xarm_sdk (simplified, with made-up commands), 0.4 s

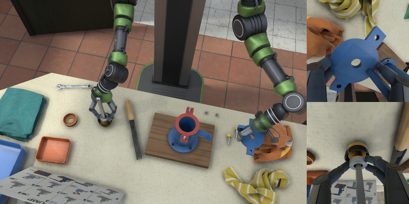R 526 -244 55, 45 9 -89, -16 99 2, 32, tips 0 -25 144, 12 25 146, -12 24 146. L 550 370 161, 12 -17 -98, 48 -85 20, 66, tips 0 43 143, 12 -41 145, -12 -38 145. Camera 1038 64 1277, -45 -8 -89, -18 98 1
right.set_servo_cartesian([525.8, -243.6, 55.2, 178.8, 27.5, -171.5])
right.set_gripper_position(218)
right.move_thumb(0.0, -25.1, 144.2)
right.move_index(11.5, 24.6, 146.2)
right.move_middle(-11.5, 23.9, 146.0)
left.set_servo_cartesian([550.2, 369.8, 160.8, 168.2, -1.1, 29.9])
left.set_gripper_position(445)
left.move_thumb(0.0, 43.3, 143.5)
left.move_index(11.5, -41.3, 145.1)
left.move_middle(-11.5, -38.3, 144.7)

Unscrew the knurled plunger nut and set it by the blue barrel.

right.set_servo_cartesian([524.7, -245.7, 55.7, 179.9, 28.0, -140.9])
right.set_gripper_position(120)
right.move_thumb(0.0, -11.9, 139.8)
right.move_index(11.5, 13.0, 143.0)
right.move_middle(-11.5, 13.7, 142.9)
left.set_servo_cartesian([550.5, 369.8, 162.6, 168.3, -1.1, 29.9])
left.set_gripper_position(347)
left.move_thumb(0.0, 14.1, 137.3)
left.move_index(11.5, -20.6, 142.7)
left.move_middle(-11.5, -23.4, 143.3)
